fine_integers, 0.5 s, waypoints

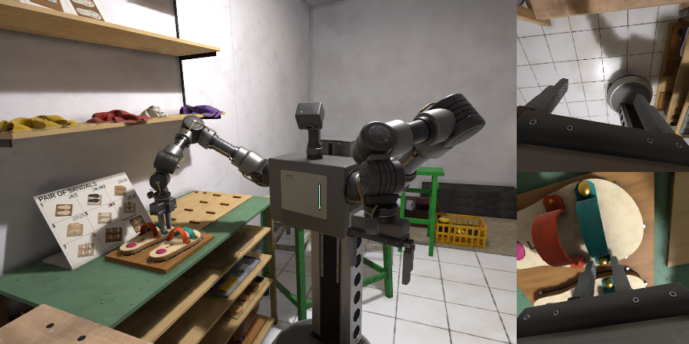R 470 -462 65, 0 0 -100, -95 -32 0, 26. L 456 439 191, 0 0 -100, 0 -100 0, 110. Base. Camera 1095 709 568, -70 -68 -22, -69 72 -5
46989,-46191,6467,25513,-18283,17,2583,45641,43909,19113,-31410,-10,6,11000,0,0,0

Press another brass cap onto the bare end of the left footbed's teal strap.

46920,-46133,7053,25543,-18267,11,0,45603,43936,19086,-31414,-11,2,11000,-5,0,-3
